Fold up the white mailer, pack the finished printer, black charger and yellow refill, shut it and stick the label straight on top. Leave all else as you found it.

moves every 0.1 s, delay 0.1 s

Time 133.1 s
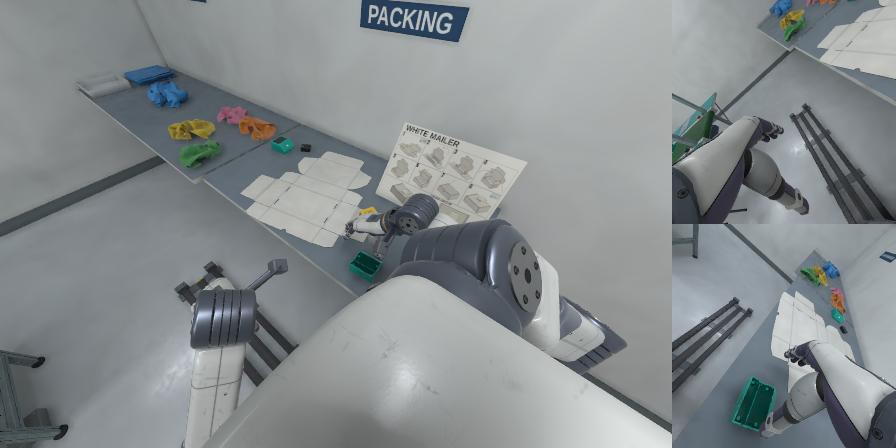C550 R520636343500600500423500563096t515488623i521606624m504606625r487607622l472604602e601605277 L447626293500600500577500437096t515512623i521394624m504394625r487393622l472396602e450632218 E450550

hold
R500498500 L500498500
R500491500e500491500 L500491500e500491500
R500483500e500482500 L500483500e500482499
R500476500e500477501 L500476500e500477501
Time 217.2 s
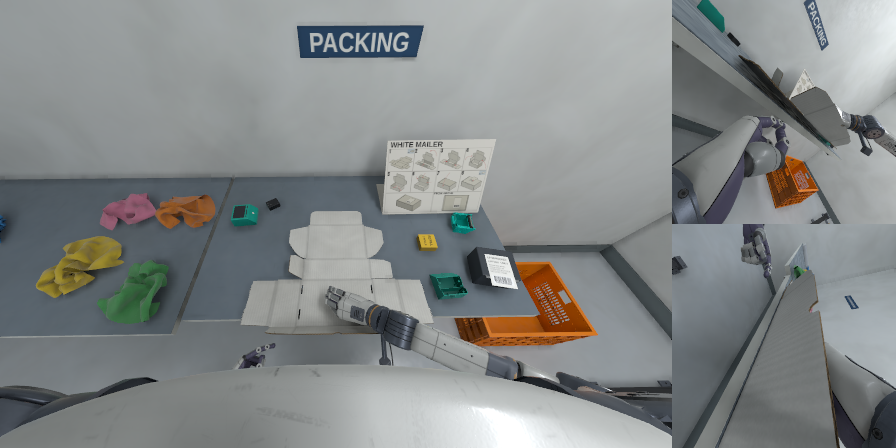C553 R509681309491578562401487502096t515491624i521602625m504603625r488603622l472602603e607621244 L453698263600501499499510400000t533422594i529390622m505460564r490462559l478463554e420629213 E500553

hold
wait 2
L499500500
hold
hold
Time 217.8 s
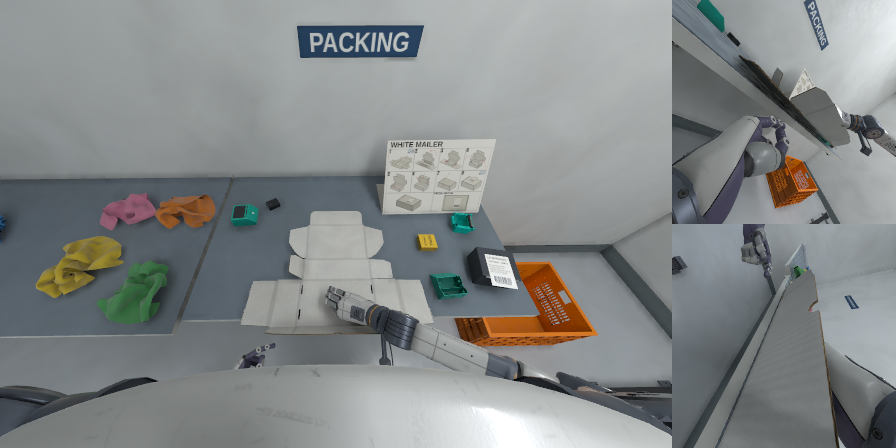C553 R509681309491578562401487502096t515491624i521602625m504603625r488603622l472602603e607621244 L452698263600501499499510400000t533422594i529390622m505460564r490462559l478463554e420629213 E500553

hold
R500506498497500494500
R500512496495499489500 L500500499
R500514495496499489500 L497496496500504506500e488491488
R500513496497500493500 L495492494501508512500e478483477
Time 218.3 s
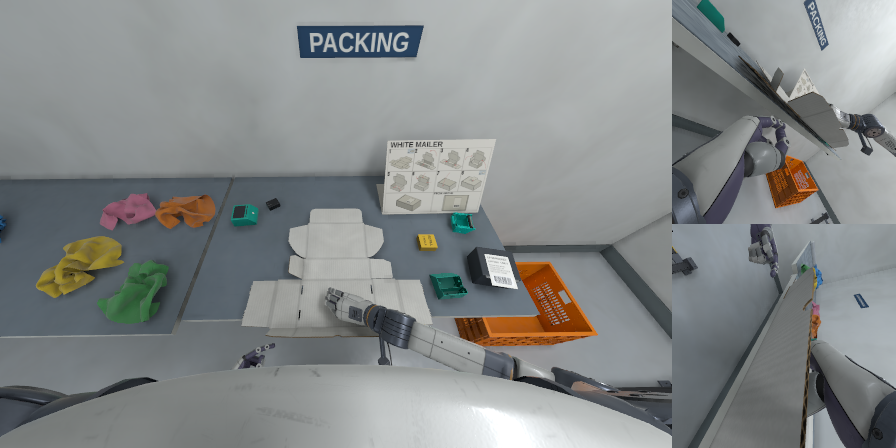C553 R509684308498580559400497501096t515491624i521602625m504603625r488603622l472602603e605621248 L452698263600502498498510400000t533422594i529390622m505460564r490462559l478463554e418628211 E500553

R500512496 L494489493503509514500e475481475
R501512497i501500500 L495489494504509514500
R502511499 L495489498504509515500
Ri504500500 L495490502504509514500
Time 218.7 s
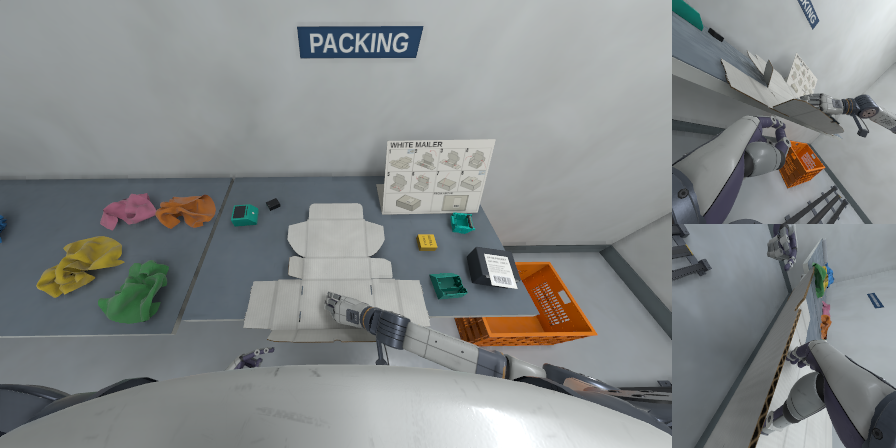C553 R509687307500581559400499502096t513491624i516603625m504603625r488603622l472602603e604622249 L450694260596522486483511402000t533422594i529390622m505460564r490462559l478463554e408620203 E500553

L495490504505510514500
Rt503500500i505500500 L495490504506510513500
Ri506500501 L496489505507510513500
Rt504500500i507500501 L497490507507509512500
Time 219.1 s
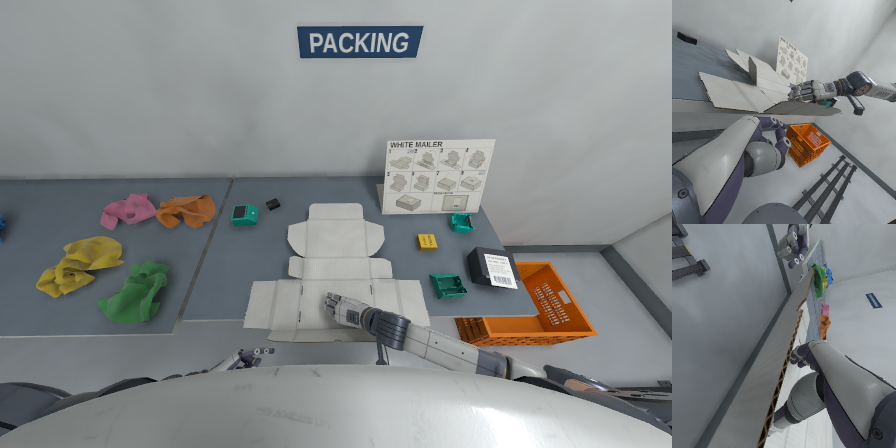C553 R509687307500581558400498502096t513491624i516603624m504603625r488603622l472602603e604622248 L447690261585545474465514408000t533422594i529390622m505460564r490462559l478463554e400614200 E500553

Ri508500501 L497490508508509512500
Rt505501501i508500501 L497491509509510511500
Ri509500501 L498491510510510511500
L499492510509509510500
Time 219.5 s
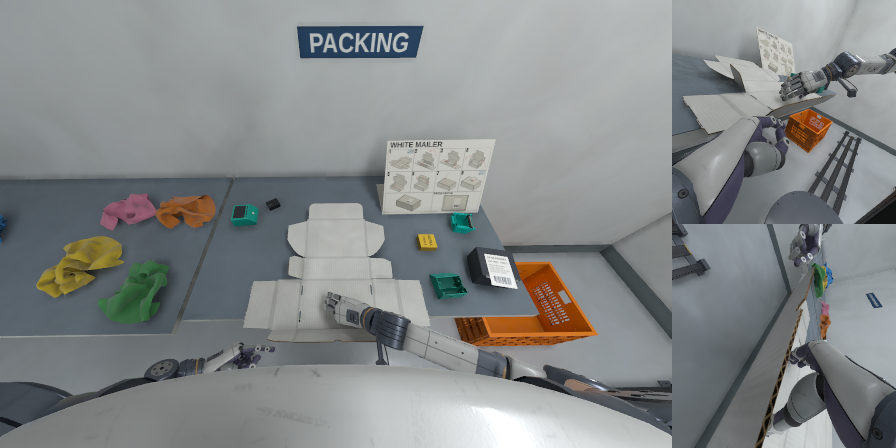C553 R509687307500581559400498502096t514491624i517603625m504603625r488603622l472602603e604622248 L446687264574560470451517415000t533422594i529390622m505460564r490462559l478463554e394609200 E500553

Rt505501500i510500500 L499495507506506506500
Ri510500500 L500498503
Ri511500500
hold
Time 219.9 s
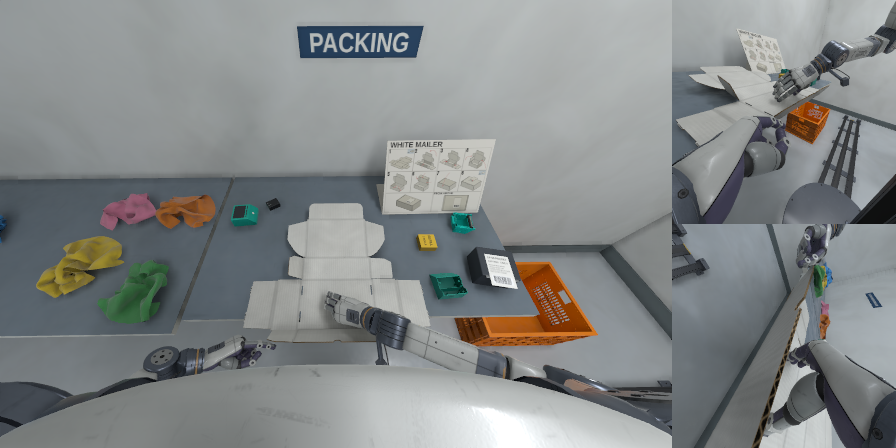C553 R509686307500581559400498502096t515489623i519601625m504603625r488603622l472602603e604622248 L446686265567568470444520420000t533422594i529390622m505460564r490462559l478463554e392608201 E500553

Rt504503501i511501500
Ri511501500 L500496507499499500500
Rt504504501i511501500 L501490517498497500500
Ri511500500 L503484527498496500500e491498511
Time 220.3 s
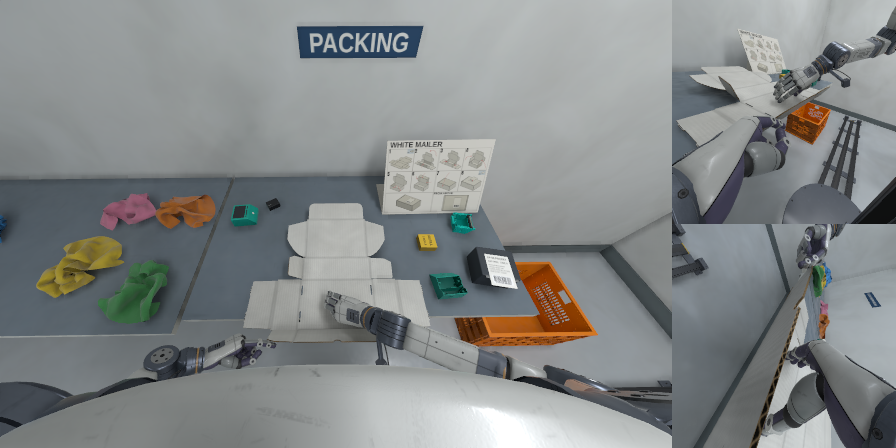C553 R509686308500581559400498502096t515490623i520603625m504603625r488603622l472602603e604622248 L446684268568567470445519418000t533422594i529390622m505460564r490462559l478463554e392608202 E500553

Rt504504500 L507482532497496499500
Rt504504501i511499500 L514483531497495498500i500499499
L523485527497495497500
L532489520497495495500
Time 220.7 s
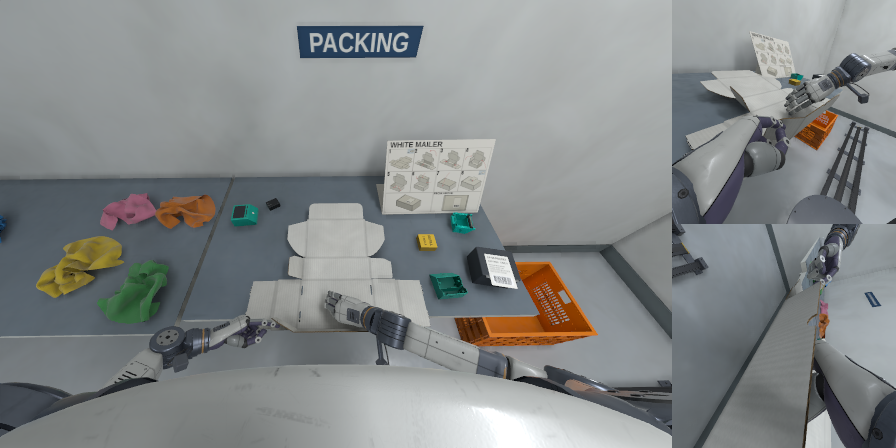C553 R509686308500581559400498502096t516490623i521603625m504603625r488603622l472602603e604622248 L453676282572564472452516414000t533422594i528393622m505460564r490462559l478463554e390609207 E500553

Rt503505501i511498500 L539494511496495494500
L538499503496495494500i501497499
Ri511498501 L532501499497495495500i501497499
Ri511497501 L525503495498496497500
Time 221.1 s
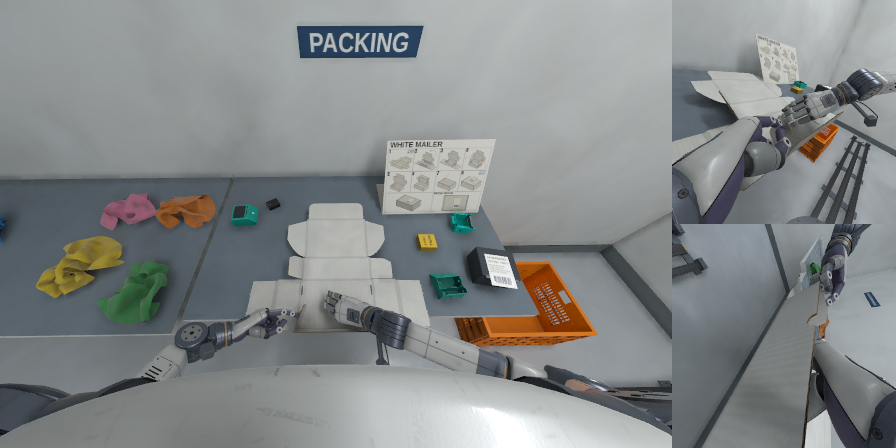C553 R509686308500581559400498503096t516491623i521604625m504603625r488603622l472602603e604622248 L468675283578557475460515410000t533422594i529389621m505460564r490462559l478463554e396615207 E500553

Rt502504501 L520505491498497498500
L513505492499498498500
Ri511496501 L506502496i501500500
L501501500
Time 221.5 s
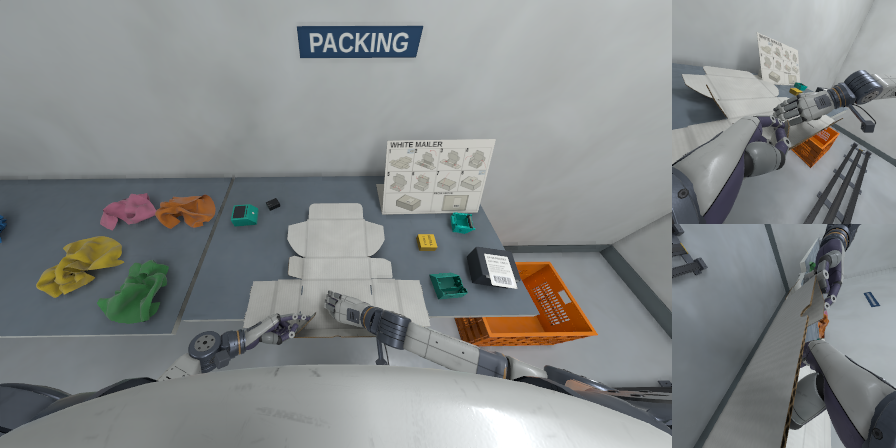C553 R509686308499581559400497503096t515492623i521603625m504603625r488603622l472602603e604622248 L473676280580555476462515409000t533422594i529389621m505460564r490462559l478463554e400616204 E500553

hold
Li500501500
Li500501501
Ri510496501
Li499501501
L499501502
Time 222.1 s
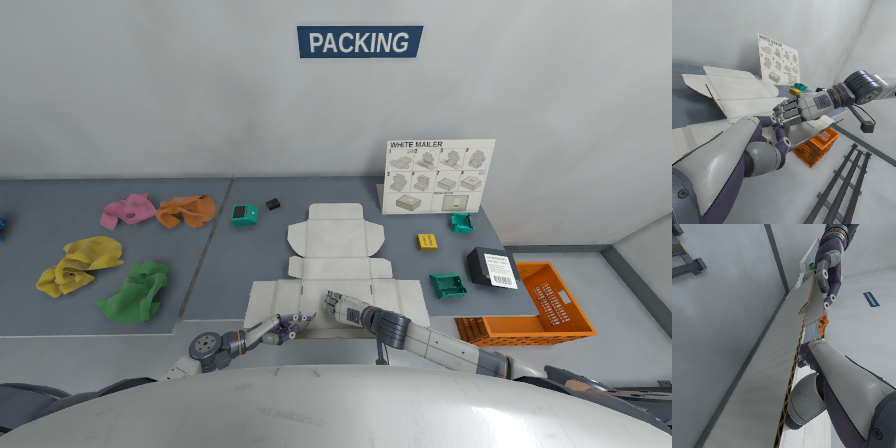C553 R509686308499581559400497503096t515491623i521603625m504603625r488603622l472602603e604622248 L473676280580555476462515409000t533422594i530389621m505460564r490462559l478463554e400616204 E500553

Li499500500
hold
Ri510495501
Ri510494502 Li500501500
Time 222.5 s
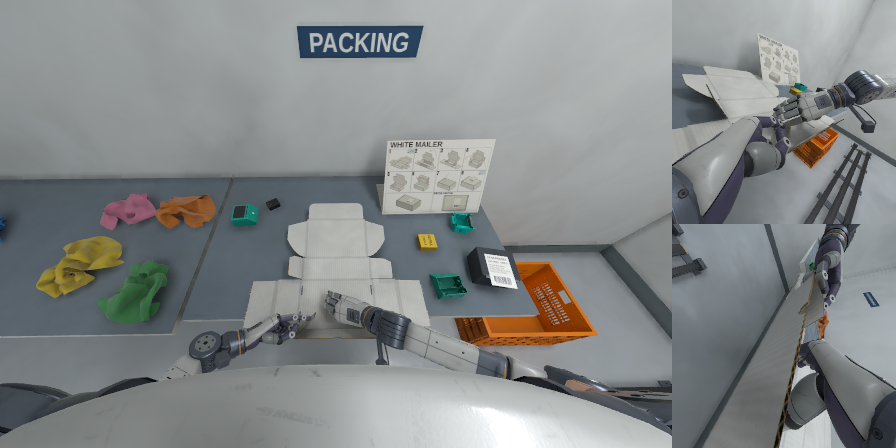C553 R509686308499581559400497502096t515491623i521603625m504603625r488603622l472602603e604622248 L473676280580555476462515409000t533422594i529389621m505460564r490462559l478463554e400616204 E500553

Ri509493502 L498500502
Ri509492502 L486498507498499497500e495498505
Ri509492502 L472497511496497493500i500502500e494498506
L462500505494494489500
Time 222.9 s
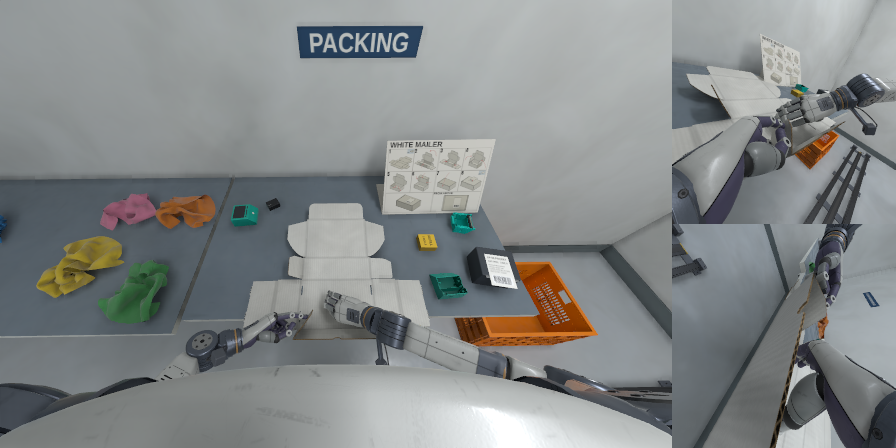C553 R509686308499581559400497502096t515491623i521602625m504603625r488603622l472602603e604622248 L467676282583550476465515408000t533422594i529390621m505460564r490462559l478463554e398616206 E500553

Ri509492502 L459504493493491487500i500501500
Ri509492502 L464509480493490486500i500499500
Ri509492502 L473515474493490485500
L482524473494490484500
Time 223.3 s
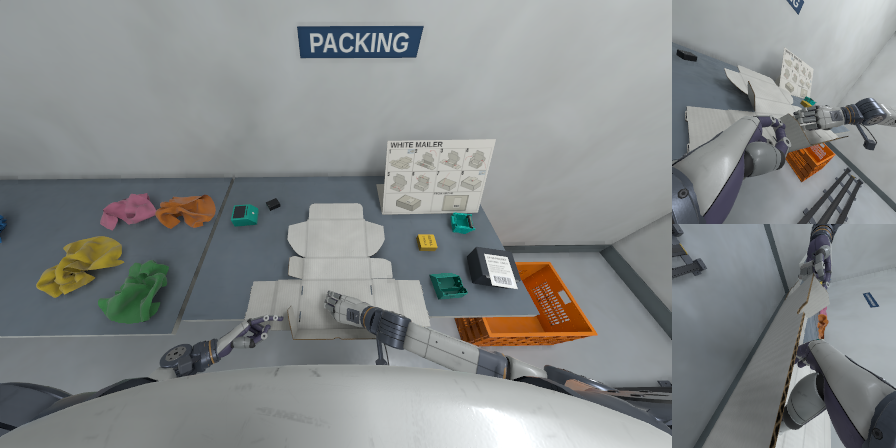C553 R509686308499581559400497502096t515491623i521602626m504603625r488603622l472602603e604622248 L453678276594531484480511403000t533422594i529390621m505460564r490462559l478463554e403616200 E500553

L489532475494490484500
L496535483495491485500
L501535493497491485500
L505531503498493488500
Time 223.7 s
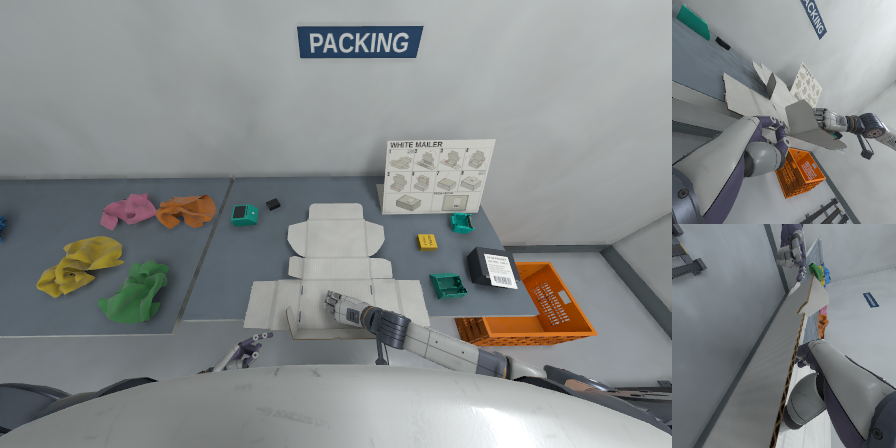C553 R509686308499581559400497502096t515492623i521602626m504603625r488603622l472602603e604622248 L451692269600505499499508400000t533422594i529390621m505460564r490462559l478463554e415625205 E500553

L507526511498495491500
L506516520
L505504526
L503485521e493495491
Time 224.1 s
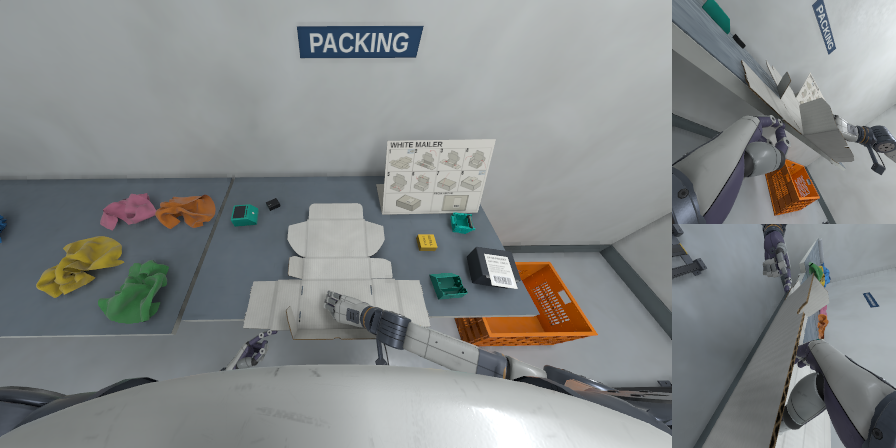C553 R509686308499581559400497502096t515492623i521602626m504603625r488603622l472602603e604622248 L453697276600499502502507400000t533422594i529390621m505460564r490462559l478463554e420631218 E500553

L503468512500500501500e486487469
L508461506502501502500e486483463
L515463507505503504500
Rt502503500 L519471509507507507500i503498500
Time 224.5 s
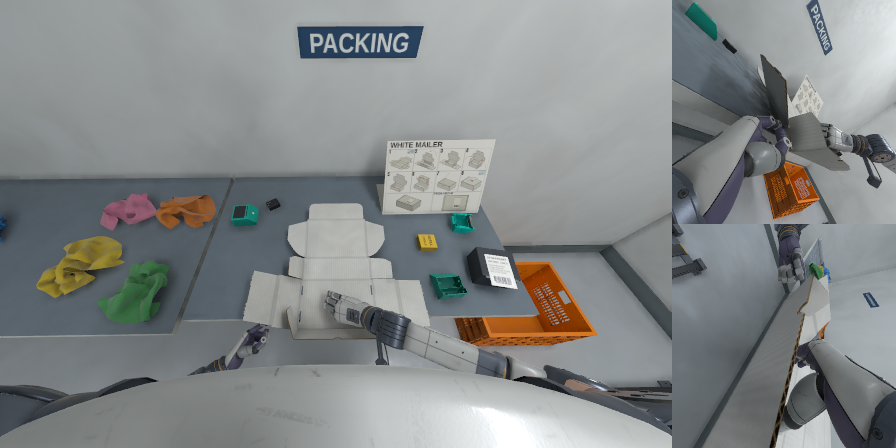C553 R509686308499581559400497502095t515492623i521601626m504603625r488603622l472602603e605622248 L457683280600503499499510400000t533422594i526391622m505460564r490462559l478463554e416625206 E500553

L520481510509510510500
L518491511509511512500i503499500
Ri509493501 L516497510510512512500i503500499
L514499510510512511500
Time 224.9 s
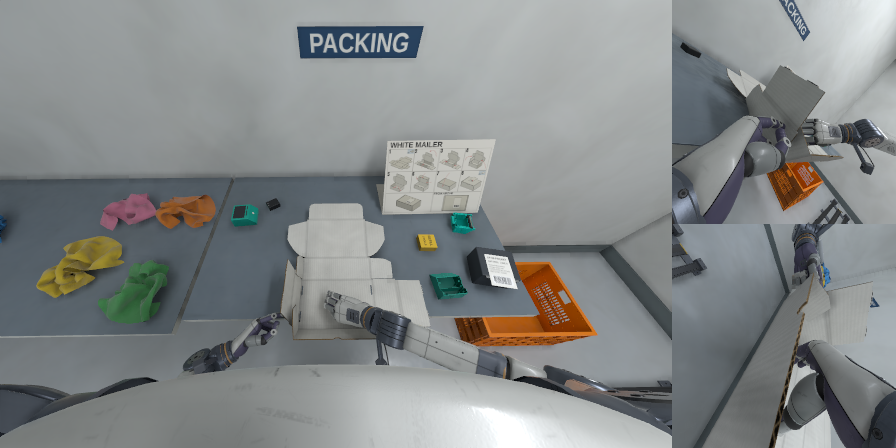C553 R509686308499581559400497502094t515493623i521601626m504603625r488603622l472602603e604622248 L464679283597520486482520404000t533422594i529390622m505460564r490462559l478463554e412624207 E500553

L513500509509512511500i502498499
Ri508493502 L508501506505508507500i501499499
Ri508491502
hold
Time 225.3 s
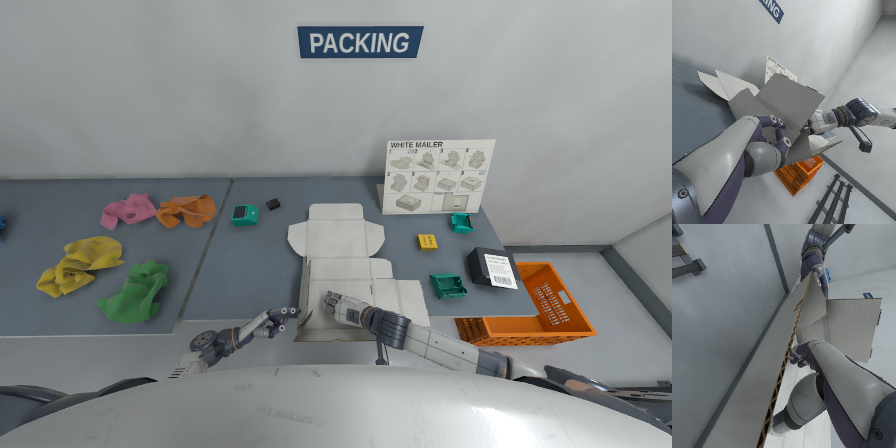C553 R509686308499581559400497502094t515493623i521601625m504603625r488603622l472602603e605622248 L467679285592531478469526409000t533422594i530390621m505460564r490462559l478463554e409624211 E500553

Ri508490502 Li500500501
Rt503502500i508489502 Li500500501
Rt503502501i508488503
Ri507488503
Rt504502501i507487503
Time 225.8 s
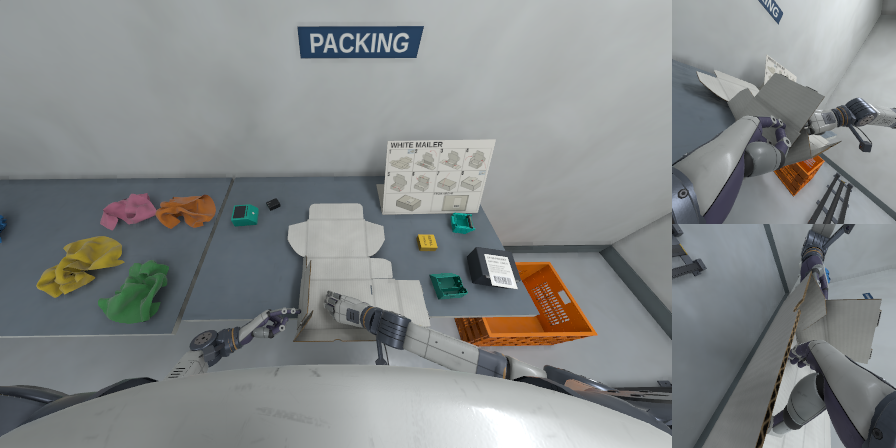C553 R509686308498581559400497502093t515493623i521600626m504603625r488603622l472602603e605622248 L467679285593531478469526409000t533422594i530390622m505460564r490462559l478463554e409624211 E500553

Li499499500
hold
Li499499499
Li499498499
hold
Ri507489502 Li499499499
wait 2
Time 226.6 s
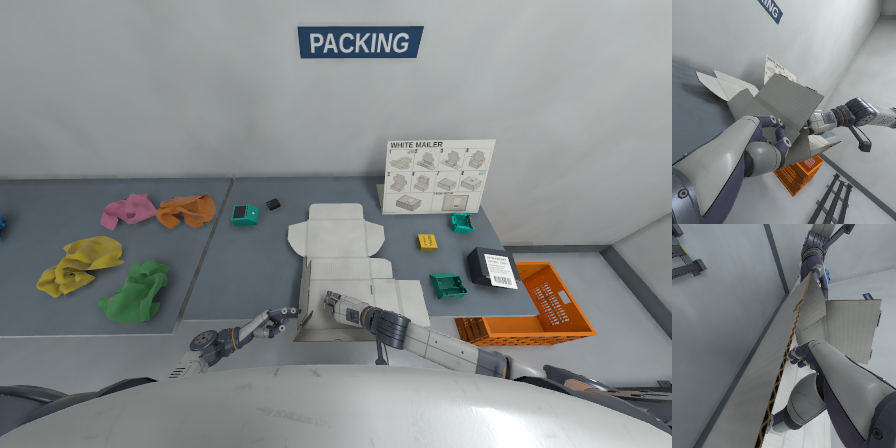C553 R509686308498581559400497502093t515493623i521600626m504603625r488603622l472602603e605622248 L467679285592531478469526409000t533422594i529390621m505460564r490462559l478463554e409624211 E500553

Li499500500
Li499501501
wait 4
Ri507488502
hold
hold
Ri507487503
hold
hold
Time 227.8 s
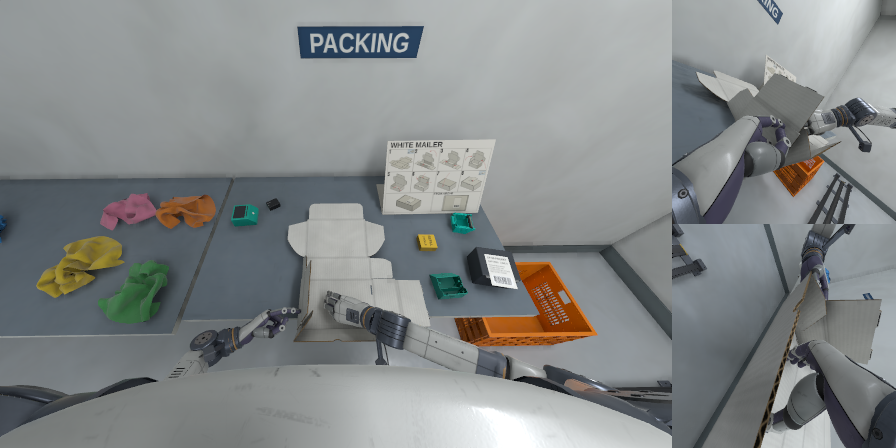C553 R509686308499581559400497502093t515494624i521600626m504603625r488603622l472602603e605622248 L467679285593531478469526409000t533422594i529390621m505460564r490462559l478463554e409624211 E500553

Ri507488502 L486500500503504505500
L470499498507507510500
Ri507489502 L461501495509509513500e470484504
Ri507489502 L462503490509510513500
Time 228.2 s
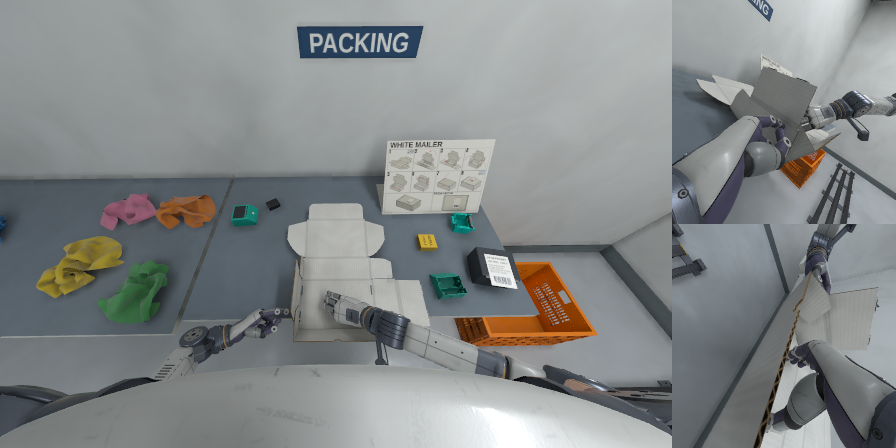C553 R508686308498581559400497502093t515494624i521600626m504603625r488603622l472602603e604622248 L457679284586543474459530414000t533422594i528390621m505460564r490462559l478463554e402621212 E500553

L467505486509510513500
L472505483510510514500i501500500
L478499481510509514500
R504510498497500495500i507488502 L483492481510508515500
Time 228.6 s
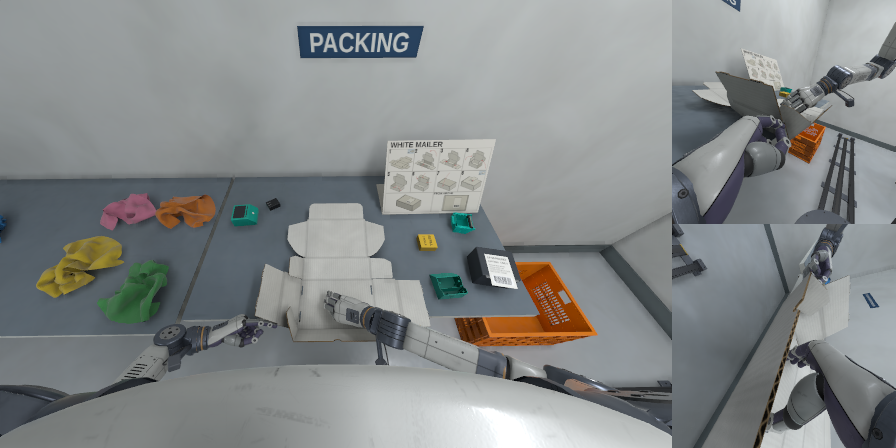C553 R508686308498581559400497502093t515494624i521600626m504603625r488603622l472602603e604622248 L444681277571563470441531425000t533422594i529390621m505460564r490462559l478463554e393613210 E500553

R504498500492501495500 L487486482510507515500
R503483503486501496500 L490482483511506515500
R503470508483501497500t499498500i505489502 L493480488511506514500
R503462513482501499500t497497500i498505500 L495478494511506514500
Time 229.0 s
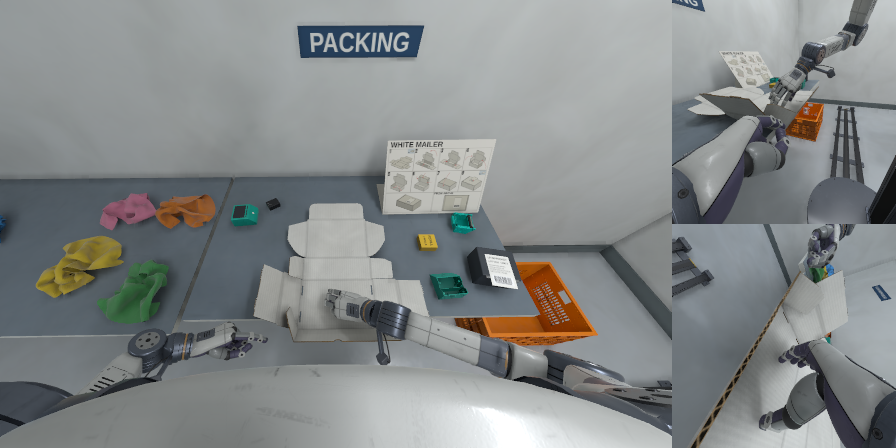C553 R509679308502589545400500504086t518495624i528589628m504603625r488603622l472602603e607618258 L439674269552582476428527436000t533422594i529390621m505460564r490462559l478463554e385600200 E500553

R513461519482500501500t497497500i496512498 L497475500512507513500e483470493
R524463525483499503500t498498500i495512497 L498471503513507513500e483470496
R535470529485499504500i495507498 L500468506513507513500e484471497
R542478529486500504500 L502464507513506512500e486471498
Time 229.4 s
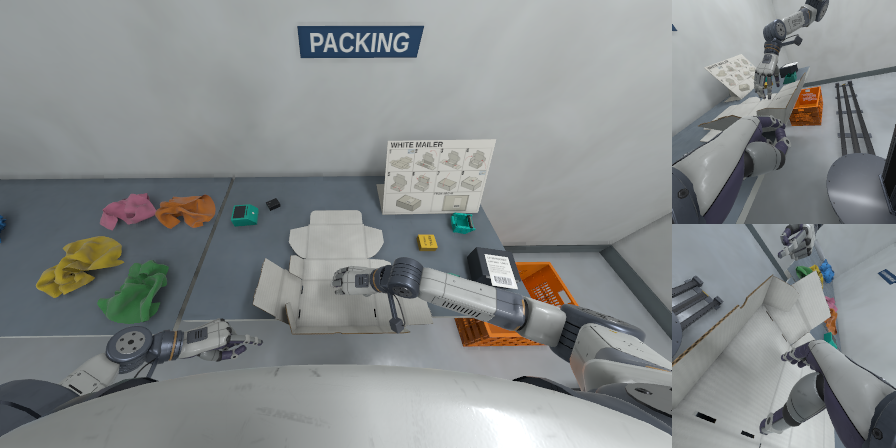C553 R518665317499597523400499503095t515491624i522598627m504603625r488603622l472602603e616604273 L438663271533594487417522448000t533422594i529390621m505460564r490462559l478463554e379588198 E500553

R546486528488501505500 L505462509513506511500e492478496
R547492525490501505500 L506464509512506510500e501492491
R550495523492502504500 L504477506508504506500e505501492
R551496521493503504500 L501491502e503501496
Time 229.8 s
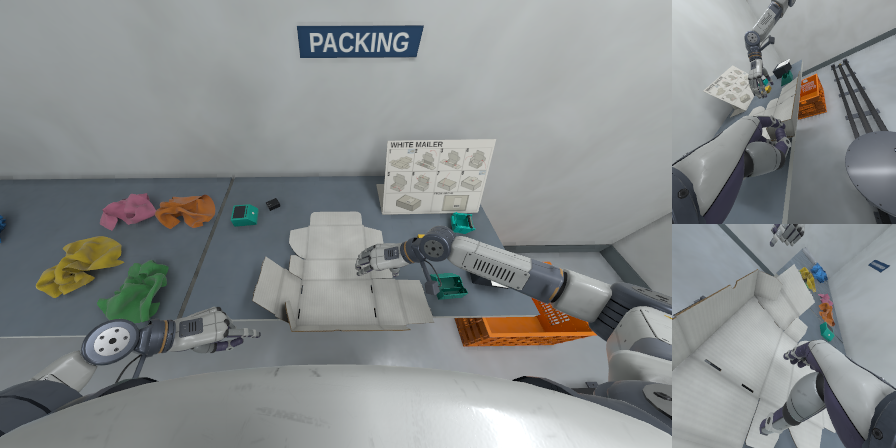C553 R538661327494599508400493505096t515491624i521603625m504603625r488603622l472602603e624592273 L439649275519598501411518458000t533422594i529390621m505460564r490462559l478463554e377582195 E500553

R551497519494503504500 Le501501500
R550498517495503504500
R549498515496503503500
R544498512498503502500
